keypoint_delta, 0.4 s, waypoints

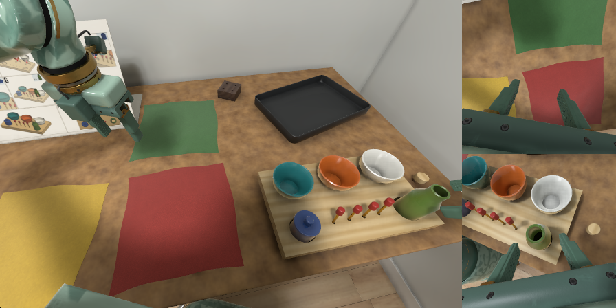R 416 323 153, -38 84 40, 73 0 69, 66. L -227 276 276, 2 100 8, 98 -1 -21, 64. Base. Head 11 52. Camera 442, 0 78 62, 100 0 0

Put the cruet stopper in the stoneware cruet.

R518465522517513495529516480 L500500500 B500500500
